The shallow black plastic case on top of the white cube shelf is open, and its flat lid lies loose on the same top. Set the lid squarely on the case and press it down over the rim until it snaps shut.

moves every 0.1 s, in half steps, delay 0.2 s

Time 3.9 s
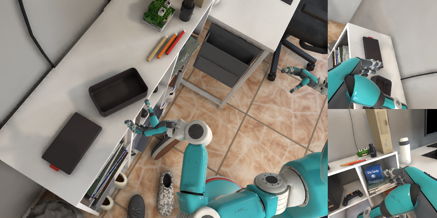C568 R632712364410538477472492596063t510492581i514569582m503570583r492570580l481569568e703718317 L506678315433501574558438552063t510508581i514431582m503430583r492430580l481431568e543678250

L455534496526480479500
L453534495526480479500
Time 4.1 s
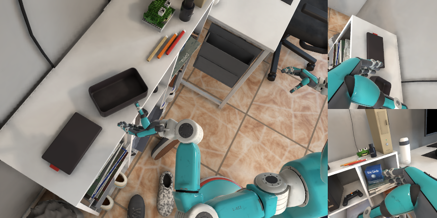C568 R632712364410538477472492596063t510492581i514569582m503570583r492570580l481569568e703718317 L501682315428499569549429550063t510508581i514431582m503430583r492430580l481431568e542679251

L450538493525482481500
L446540496525482481500
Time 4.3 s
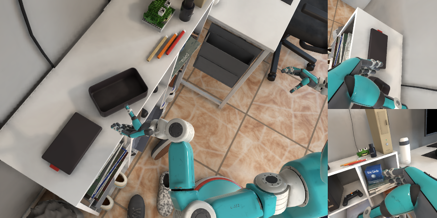C568 R632712364410538477472492596063t510492581i514569582m503570583r492570580l481569568e703718317 L494687314422498562538419545063t510508581i514431582m503430583r492430580l481431568e541681253

L445542498525480481500
L447540499525480481500
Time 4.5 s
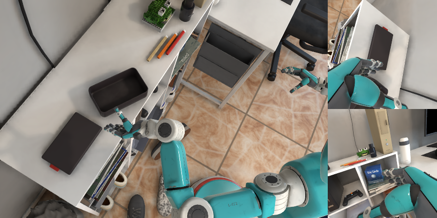C568 R632712364410538477472492596063t510492581i514569582m503570583r492570580l481569568e703718317 L488691314417498556529413539063t510508581i514431582m503430583r492430580l481431568e541683255

L451536501525480481500
L457532501526482479500
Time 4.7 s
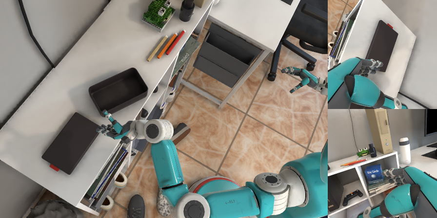C568 R632712364410538477472492596063t510492581i514569582m503570583r492570580l481569568e703718317 L482695313414499550520408533063t510508581i514431582m503430583r492430580l481431568e540686258

L465528503523482480500
L469524505521482484500
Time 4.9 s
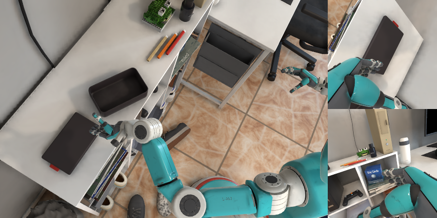C568 R632712364410538477472492596063t510492581i514569582m503570583r492570580l481569568e703718317 L476699313410501544511404525063t510508581i514431582m503430583r492430580l481431568e539690262

L467526508520484485500
L463530511520486487500
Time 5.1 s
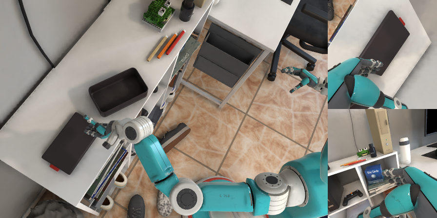C568 R632712364410538477472492596063t510492581i514569582m503570583r492570580l481569568e703718317 L471703314408504538503401516063t510508581i514431582m503430583r492430580l481431568e539693267

L475524510512490490500
L494510504504496495500
